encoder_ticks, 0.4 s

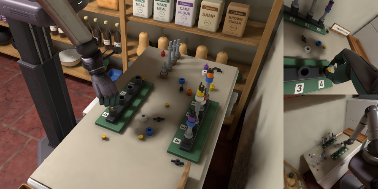R joints 48 70 26 119 16 -47 -35, 448 -145 93, 2 -1 -100, 89 -45 3, 5, tips 15 33 124, 15 61 125, 6 45 62, -10 43 56, -22 42 51. Torso joints 932. Base. Camera 870 -681 739, -36 66 -66, 88 48 0
2590,2849,2339,3404,2231,1508,1651,5,15,33,124,15,61,125,6,45,62,-10,43,56,-22,42,51,932,0,0,2048

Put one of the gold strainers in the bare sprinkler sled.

2589,2852,2339,3403,2231,1506,1652,12,15,29,124,15,65,125,6,45,62,-11,44,55,-22,42,50,932,0,0,2048
